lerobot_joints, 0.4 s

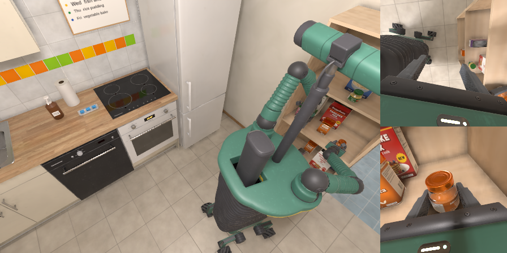R joints 18 114 72 74 -15 -42 103, 728 55 15, 90 28 -34, 30 -95 0, 59. L joints 29 18 30 128 -15 37 -80, 391 211 171, 0 0 -100, 100 -2 0, 80. Torso joints 783. Base. Camera -615 -397 1226, 21 62 -76, 95 -33 0
{"right_j1.pos": 18.5, "right_j2.pos": 113.9, "right_j3.pos": 71.7, "right_j4.pos": 73.5, "right_j5.pos": -14.9, "right_j6.pos": -42.2, "right_j7.pos": 102.7, "right_grip.pos": 54, "left_j1.pos": 29.4, "left_j2.pos": 17.9, "left_j3.pos": 29.9, "left_j4.pos": 128.0, "left_j5.pos": -14.6, "left_j6.pos": 37.2, "left_j7.pos": -80.3, "left_grip.pos": 73, "t1.pos": 783.0, "forward.pos": 0.0, "left.pos": 0.0, "turn_left.pos": 0.0}

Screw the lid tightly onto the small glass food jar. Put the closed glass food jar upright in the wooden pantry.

{"right_j1.pos": 18.6, "right_j2.pos": 113.5, "right_j3.pos": 71.5, "right_j4.pos": 74.1, "right_j5.pos": -14.3, "right_j6.pos": -42.6, "right_j7.pos": 102.2, "right_grip.pos": 45, "left_j1.pos": 29.4, "left_j2.pos": 17.8, "left_j3.pos": 29.9, "left_j4.pos": 128.0, "left_j5.pos": -14.6, "left_j6.pos": 37.2, "left_j7.pos": -80.4, "left_grip.pos": 73, "t1.pos": 782.8, "forward.pos": -0.1, "left.pos": -0.2, "turn_left.pos": 0.0}
